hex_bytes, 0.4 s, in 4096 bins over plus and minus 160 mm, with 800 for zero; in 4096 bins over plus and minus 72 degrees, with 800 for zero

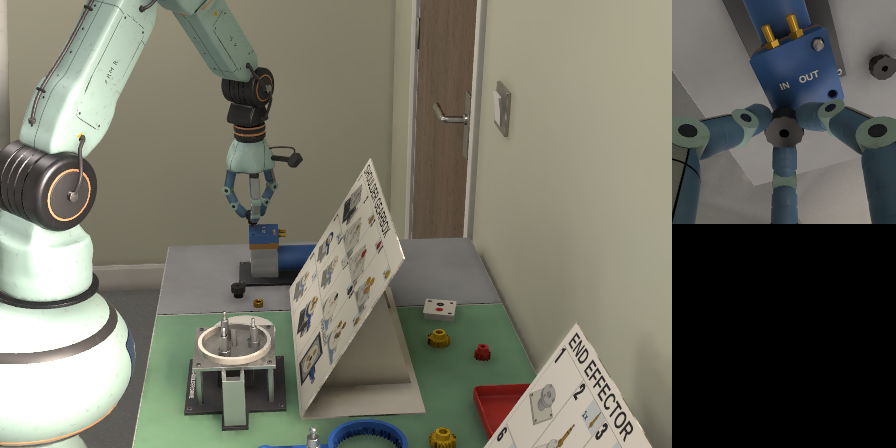R -159 751 1777, 0 100 0, -74 0 -68, 21, tips 0 -18 147, 17 9 146, -16 10 146. Base. Camera 878, 0 40 92, 100 0 0

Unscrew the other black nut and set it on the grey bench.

7F78097E4800800819F4C800800800800800800800800800800800800
